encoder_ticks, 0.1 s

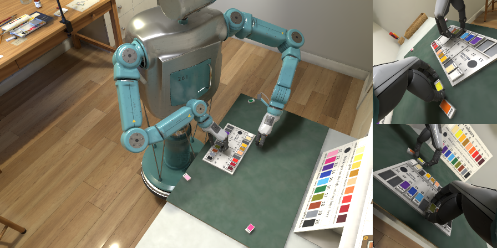R joints 53 23 -89 123 12 -83 69, 352 6 32, 0 0 -100, 89 46 0, 29, tips 15 25 124, 21 69 125, 4 69 125. L joints 60 61 -82 112 68 -38 -7, 427 194 31, 0 0 -100, -53 85 0, 39, tips 15 -20 125, 21 -74 125, 4 -74 126. Torso joints 295. Base. Camera 964 -546 1102, -56 35 -75, 53 85 1
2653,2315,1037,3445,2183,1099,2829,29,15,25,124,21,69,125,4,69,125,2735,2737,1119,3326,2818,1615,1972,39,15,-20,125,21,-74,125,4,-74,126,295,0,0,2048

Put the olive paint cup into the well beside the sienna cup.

2651,2315,1036,3443,2180,1102,2829,30,15,25,124,21,71,125,4,70,125,2729,2734,1117,3319,2812,1622,1970,31,15,-25,125,21,-70,125,4,-69,126,295,0,0,2048
